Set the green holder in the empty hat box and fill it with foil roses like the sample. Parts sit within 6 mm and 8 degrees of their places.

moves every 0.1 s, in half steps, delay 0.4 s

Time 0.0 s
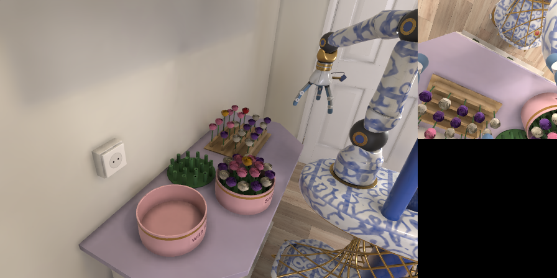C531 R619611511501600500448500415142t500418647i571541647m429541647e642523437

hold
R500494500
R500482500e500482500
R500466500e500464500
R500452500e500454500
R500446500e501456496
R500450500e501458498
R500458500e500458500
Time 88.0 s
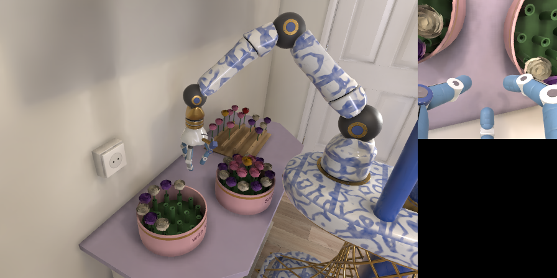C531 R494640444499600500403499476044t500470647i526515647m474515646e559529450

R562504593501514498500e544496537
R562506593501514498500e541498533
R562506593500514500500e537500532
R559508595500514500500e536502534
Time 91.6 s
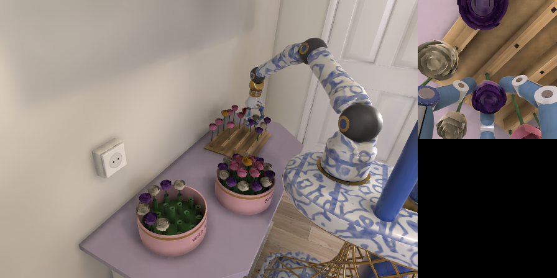C531 R563658556500600500404500528032t500476647i521512647m479512647e597554496

R499446497e511472489
R494434489e507462483
R474444464
R457464436500498500500
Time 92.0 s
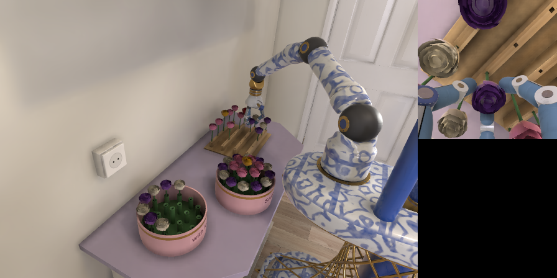C531 R563655556500600500404500528031t500477646i521512647m480511646e597553495

R446476418
R443482411498498499500
R442484408
R440484407498498499500
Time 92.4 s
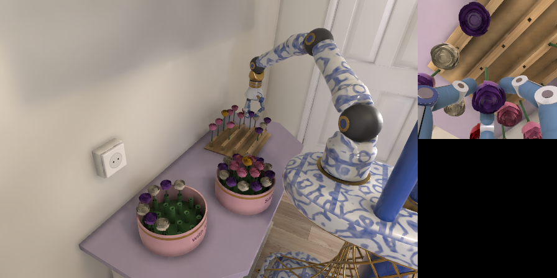C531 R559644551500600500404499528031t500477646i521512647m480511646e598545492

R443486406
R444488407
R444488407500498500500
R445488405
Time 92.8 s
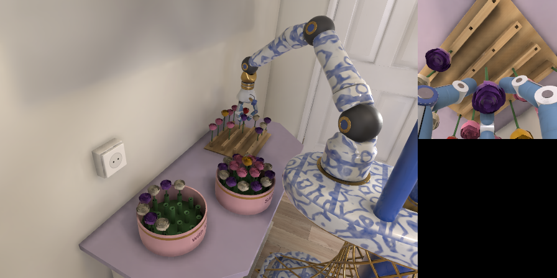C531 R549641535500600500404500527031t500477646i521512647m480511646e593534483

R446488403497498501500e479480466
R448488404497498501500
R449490407
R448490404498498499500
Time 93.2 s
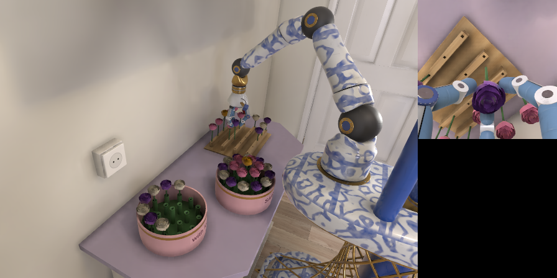C531 R535638513500600501403500526031t500477646i521512647m480511646e587527474

R448490402
R451492401500498500500
R451492401
R451492401497498501500
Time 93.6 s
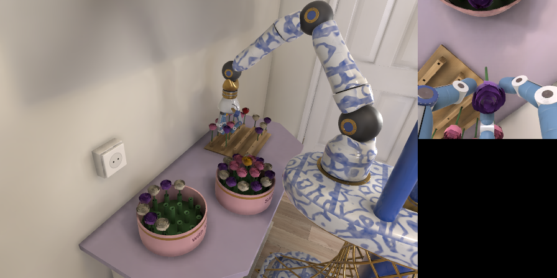C531 R524636493500600500403500525031t500477646i521512647m480511646e581523466

R453492402497498501500
R455494401
R456494399500498500500e469504469
R456496399
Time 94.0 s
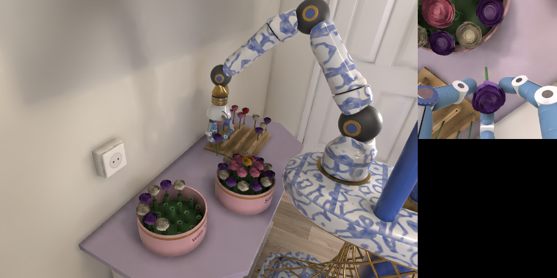C531 R513634472500600501403500523031t500477646i521512647m480511646e575521457

R458496399498496499500
R458496399
R460500400t500502500i497497498m504499498
R462504405
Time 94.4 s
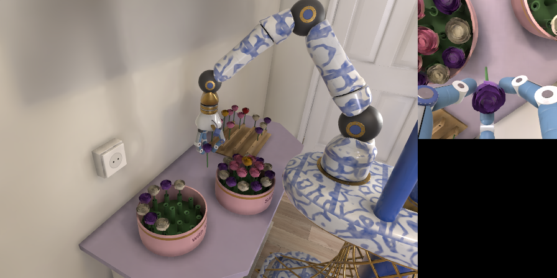C531 R503632451500600501402500522031t500477646i521512647m480511646e568521449

R471512426
R482518452
R492512477
R498504493
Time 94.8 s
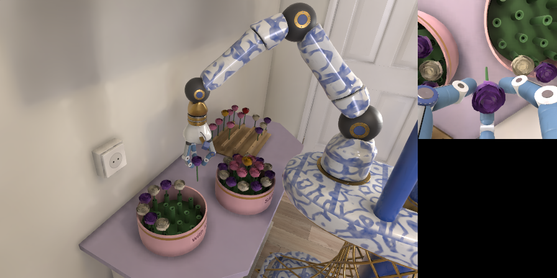C531 R494632430500600500402500521031t500477646i521512646m480511646e560523441

hold
hold
R500520500i496499499m502498499
R502540501
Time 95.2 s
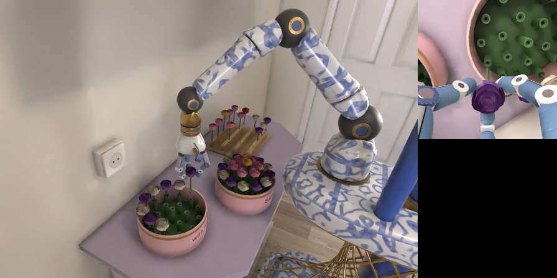C531 R490635421500600500402500521031t500477647i522511646m481511646e555527436

R501552503
R501554503
R501556503
R501552503t500502499i497499499m502499499
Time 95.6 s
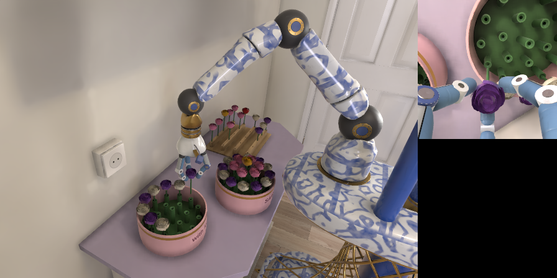C531 R490638421500600500402500521031t500477647i521511646m480511646e555527436

R501538503t500501500i499500500m501500500
R499520502t500499500i501500500m499500500
Rt500498500i502500500m499501500
Rt500498500i502501500m498501500
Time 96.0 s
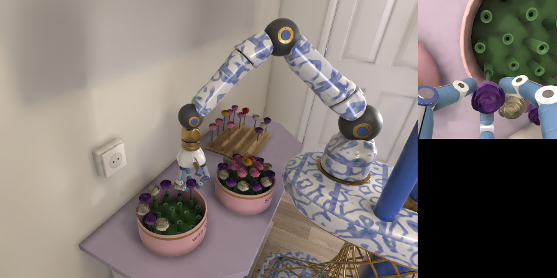C531 R491649421500600500402500520031t500477647i521512646m480511646e550532436

R502500501t500497500i502501500m498501500
Rt500495500i504503500m496502500
Ri503502500
R500494500m497502500
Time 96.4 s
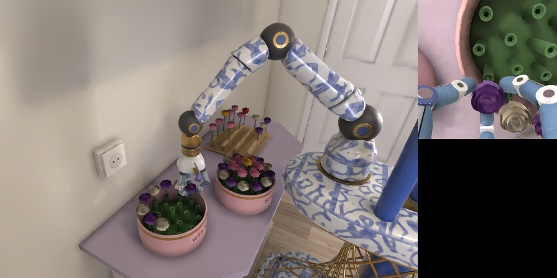C531 R490653422500600500402500520034t500475647i522512646m479512646e547535437

R500476500
R503456503
R518448524e536466518
R534448550500502500500e547460529
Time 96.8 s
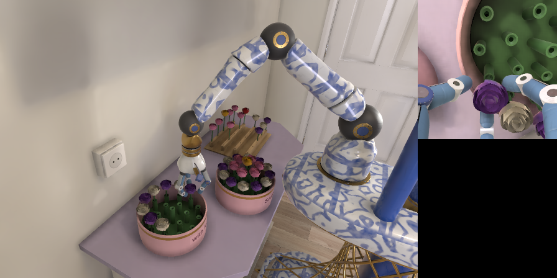C531 R491653422500600500402500521042t500471647i526515646m476513646e547535436

R548458575500506500500e555460535
R555470589500510500500
R561480595501512498500
R560486597501514498500
